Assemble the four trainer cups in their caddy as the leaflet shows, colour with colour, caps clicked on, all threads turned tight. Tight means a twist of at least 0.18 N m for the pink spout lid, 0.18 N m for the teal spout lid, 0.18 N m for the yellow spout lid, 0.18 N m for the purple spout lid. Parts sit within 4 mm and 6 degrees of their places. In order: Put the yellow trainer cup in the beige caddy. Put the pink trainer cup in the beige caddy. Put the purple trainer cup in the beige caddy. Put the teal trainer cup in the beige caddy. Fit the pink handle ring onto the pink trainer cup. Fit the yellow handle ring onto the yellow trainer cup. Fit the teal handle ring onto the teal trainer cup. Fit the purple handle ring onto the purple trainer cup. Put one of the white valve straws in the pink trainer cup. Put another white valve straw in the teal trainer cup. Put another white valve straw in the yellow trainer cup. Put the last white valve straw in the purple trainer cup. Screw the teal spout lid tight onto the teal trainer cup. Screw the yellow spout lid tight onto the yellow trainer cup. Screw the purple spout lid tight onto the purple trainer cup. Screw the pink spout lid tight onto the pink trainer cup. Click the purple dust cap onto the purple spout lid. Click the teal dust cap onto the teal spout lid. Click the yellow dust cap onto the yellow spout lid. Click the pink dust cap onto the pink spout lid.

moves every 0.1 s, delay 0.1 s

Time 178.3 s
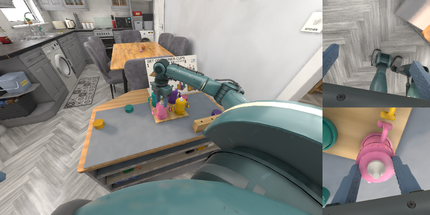C541 R502600372501600500555500417049e567561339 L385580263500600501572500570110e376527189 E462541

R500525500499534500500
R500525500499519500500
hold
R501525500500503499500
hold
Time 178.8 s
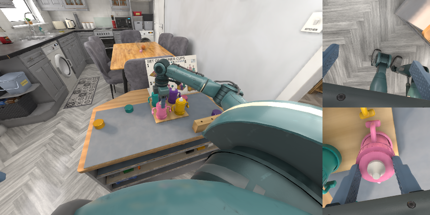C541 R501600372500600500528500404049e567562339 L385580263500600501572500570110e376527189 E462541

hold
R501519500
R501513500
R501506499
R501501499500500500500
R501500500499494500500
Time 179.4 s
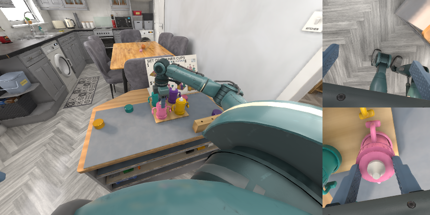C541 R502600371501600500527500404049e567561338 L385580262500600500572500570110e376527188 E462541

R500500500499487500500
R499500500500489500500
R499500500500496500515
R500500500
hold
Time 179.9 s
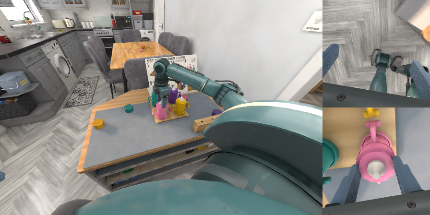C541 R502600370501600499538499408058e567561338 L385579262500600500572500570110e376527188 E462541

hold
R500499500
R501489500
R503478500500499500500e502488503
R515469500500495500500e513478501
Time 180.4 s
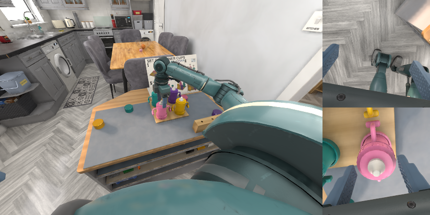C541 R502595370500600499539499408064e567559339 L385580262500600500572500570110e376527188 E462541

R529468501500490500500e525476496
R543476501500486500500
R551488501500483500504
R555497502500482500500
R556502502500482500503
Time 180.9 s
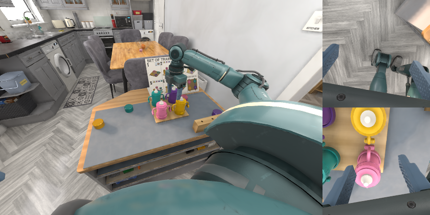C541 R524585371500600500560500420068e585549332 L385579262500600500572500570110e376527188 E462541

R556507502500482500500
R555510502500481500500
R555513502500481500500
R555514502500482500504
R554516502500482500500
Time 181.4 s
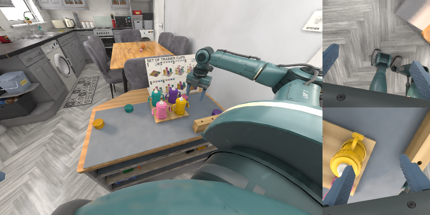C541 R553590372500600499583500444073e603536316 L385579262500600500572500570110e376527188 E462541

R554518502500482499500
R553520502500483499500
R552522502500483500500
R550525502500483500500
R547528502500484500500
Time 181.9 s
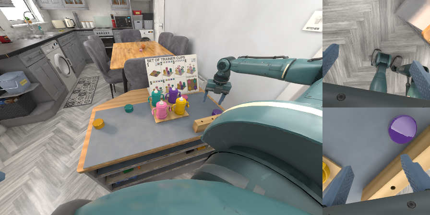C541 R580601373500600499596500472073e609526306 L385579262500600500572500570110e376527188 E462541

R537528502500488499500
R525525501500492499500
R512516500500495500500
hold
hold
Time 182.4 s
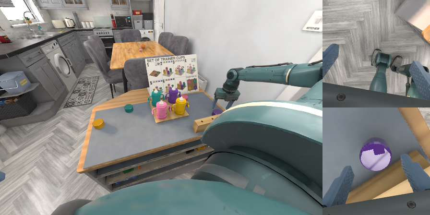C541 R592611373500600498599500486073e609527306 L385579262500600500572500570110e376527188 E462541

hold
hold
R499512501
R499523501
R500528500
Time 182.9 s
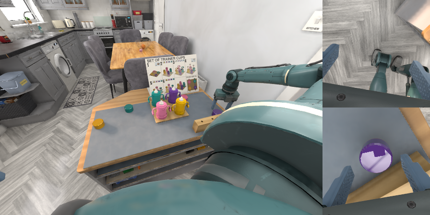C541 R591614373500600499599500486073e609527307 L385579262500600500572500570110e376527188 E462541

R500525500
R500517500
R500510500
hold
R500501500
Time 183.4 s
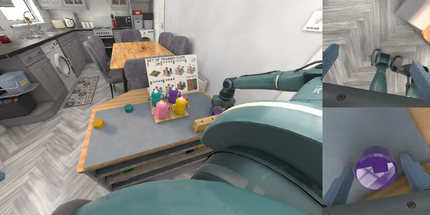C541 R591623373500600498599500486073e607531310 L385579262500600500572500570110e376527188 E462541

hold
R500500500500500500471
R500500500
hold
hold
hold
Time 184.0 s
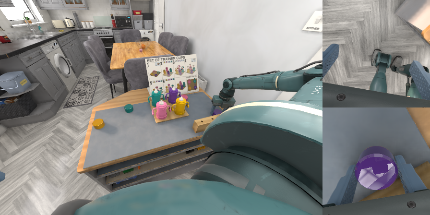C541 R591623373500600499599500486056e607531310 L385579262500600500572500570110e376527188 E462541

hold
hold
hold
R499490501
R495478502
R486467507
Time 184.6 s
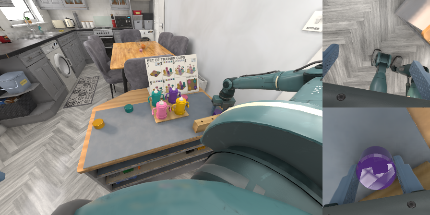C541 R591622373500600498599500486052e607530310 L385579262500600500572500570110e376527188 E462541

R475464513
R465465518500500500500
R460468520
R458471522
R457474522
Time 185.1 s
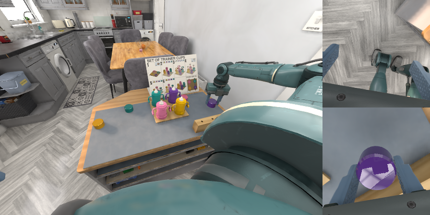C541 R575603382500600499599500486052e604535315 L385579262500600500572500570110e376527188 E462541

R456477523
R455479524e469524532
R454481524
R453481525
R452484524
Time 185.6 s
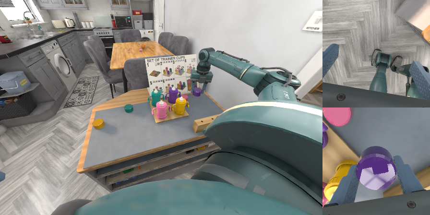C541 R552591394500600499599500486052e587547331 L385579262500600500572500570110e376527188 E462541

R452486525
R452490525
R453494524
R461503520
R473510515
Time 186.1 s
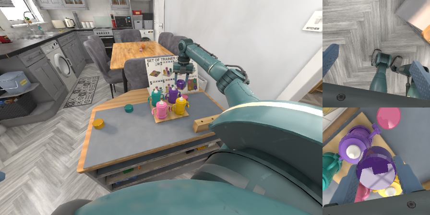C541 R527586407500600499599499486052e560548343 L385579262500600500572500570110e376527188 E462541

R487510509
hold
R500501500
hold
R500502500
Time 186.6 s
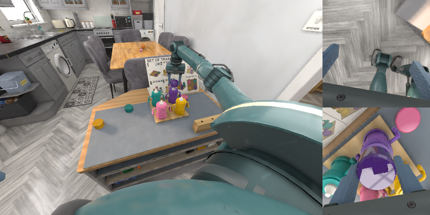C541 R522589410501600499599499486052e555548344 L385579262500600500572500570110e376527188 E462541

R500511500
R500520499
R500521499
R500515499
R500512500
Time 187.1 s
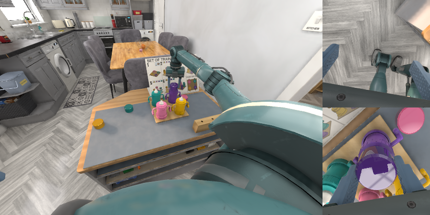C541 R522596409500600499599499486054e556552343 L385579262500600500572500570110e376527188 E462541

R500512500
R500512500
R500514500
hold
R500513501e502501499
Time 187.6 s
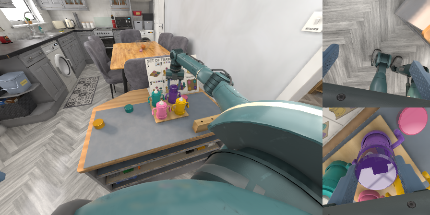C541 R522598410500600500599500486056e556552344 L385580263500600500572500570110e376527189 E462541

R501506501
R501500500
R501496500
R500493500
R500493500
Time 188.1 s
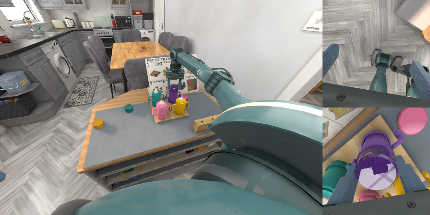C541 R522597409500600499599499486056e557551343 L385579262500600500572500570110e376527188 E462541

hold
hold
R500503500
R500506500500500500516
hold
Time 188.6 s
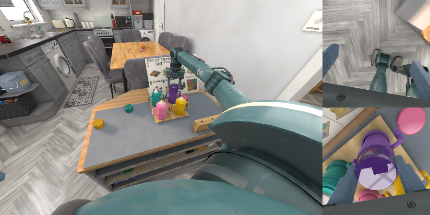C541 R522597409500600499599499486058e557551343 L385579262500600500572500570110e376527188 E462541

R500502500
hold
R500499500
R499490500
R498479499
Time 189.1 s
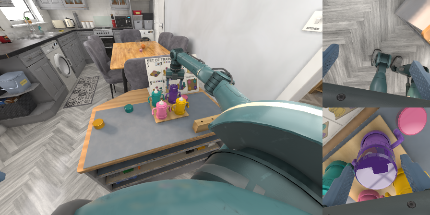C541 R522596409500600499599499486072e557551343 L385580262500600500572500570110e376527188 E462541

R489470497502498500500
R478466494503497500500
R464473490504496500500
R455483487505495501500
R450494485505494501500
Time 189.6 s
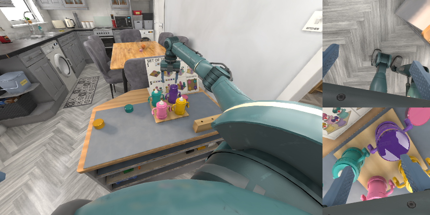C541 R509582405500600505600501492072e553547345 L385580262500600500572500570110e376527188 E462541

R449501485506493501500
R449507486506493500500e480503501
R450510486506494500500
R450512486506494501500
R451515486506494501500
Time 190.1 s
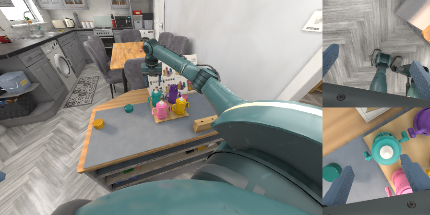C541 R483586398498599516600502503072e542550345 L385580262500600500572500570110e376527188 E462541

R452518486506494500500
R452520486505495500500
R453523487505495500500
R455525488506495500500
R459529488506495500500
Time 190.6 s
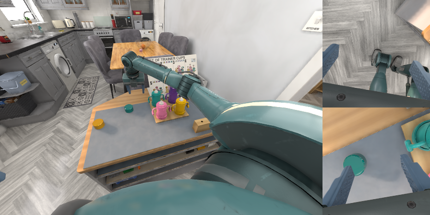C541 R460595392496597524599501512072e529554343 L385580262500600500572500570110e376527188 E462541

R463532489505495500500
R473532492503497500500
R484529496502498500500
R493517499
hold
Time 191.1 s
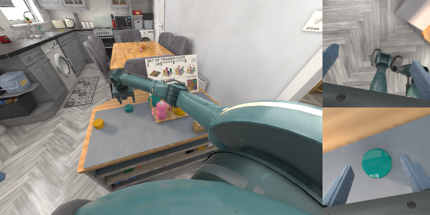C541 R446611387495595530598499518072e516561338 L385580262500600500572500570110e376527188 E462541

hold
hold
R500511500e500501500
R500523500
R500528500
R500525500
